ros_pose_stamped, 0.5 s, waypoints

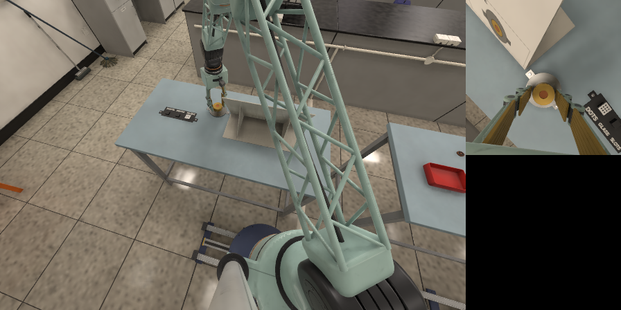R 751 525 871, 0 0 -100, -68 73 0, 67. Base. Camera 42 228 1629, 46 13 -88, 27 -96 0
pose: {position: {x: 0.7515, y: 0.5252, z: 0.8711}, orientation: {x: 0.365, y: -0.931, z: -0.001, w: 0.001}}
gripper: {position: 0.0672}
base: {forward: 0.0000, left: 0.0000, turn_left: 0.000}

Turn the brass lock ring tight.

pose: {position: {x: 0.7506, y: 0.5250, z: 0.8711}, orientation: {x: 0.695, y: -0.719, z: -0.001, w: 0.001}}
